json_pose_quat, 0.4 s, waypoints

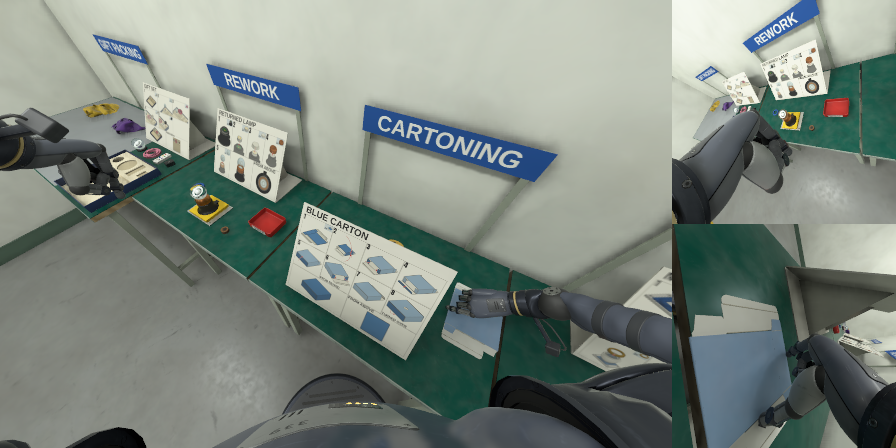R 335 -433 12, 43 0 -90, -1 100 0, 68, tips 18 -13 122, 13 97 126, 6 44 75, -10 40 66, -21 39 60. L 484 372 423, 0 0 -100, -100 0 0, 0, tips 21 -44 80, 17 -48 125, 6 -43 75, -10 -40 66, -22 -39 60. Base. Head -6 50. Camera 126 -7 711, 64 -7 -77, -10 -99 0
{"right": {"position": [0.335, -0.433, 0.012], "rotation": [0.221, -0.004, 0.975, -0.001], "gripper": 0.068, "thumb": [0.018, -0.013, 0.122], "index": [0.013, 0.097, 0.126], "middle": [0.006, 0.044, 0.075], "ring": [-0.010, 0.040, 0.066], "little": [-0.021, 0.039, 0.060]}, "left": {"position": [0.484, 0.372, 0.423], "rotation": [0.000, 0.708, -0.707, 0.000], "gripper": 0.000, "thumb": [0.021, -0.044, 0.080], "index": [0.017, -0.048, 0.125], "middle": [0.006, -0.043, 0.075], "ring": [-0.010, -0.040, 0.066], "little": [-0.022, -0.039, 0.060]}, "base": [0.000, 0.000, 0.000], "head": [-0.104, 0.873]}

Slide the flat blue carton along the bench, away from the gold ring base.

{"right": {"position": [0.281, -0.404, 0.008], "rotation": [0.215, -0.022, 0.976, 0.000], "gripper": 0.062, "thumb": [0.017, -0.008, 0.123], "index": [0.020, 0.095, 0.127], "middle": [0.006, 0.044, 0.074]}, "left": {"position": [0.484, 0.372, 0.424], "thumb": [0.021, -0.045, 0.080], "ring": [-0.010, -0.040, 0.068]}}
